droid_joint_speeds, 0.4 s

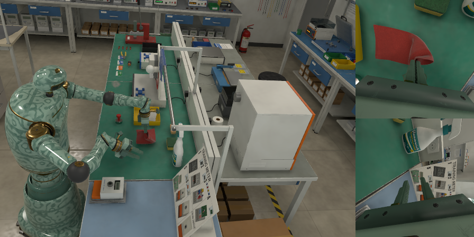R joints 104 52 -103 129 48 -89 30, 578 -198 969, 87 0 -50, 50 -2 87, 30. L joints 83 8 -53 65 105 -135 93, 624 85 915, 6 -2 -100, -1 -100 2, 2. Torso joints 247. Base. Camera 538 -1417 2107, 15 80 -58, 99 -12 9

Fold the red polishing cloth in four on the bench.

[0.00, 0.00, 0.00, 0.00, 0.00, 0.00, 0.00, 0.73, -0.07, 0.22, 0.10, 0.18, 0.08, 0.03, -0.11, 1.00, 0.000, 0.000, 0.000, 0.000]
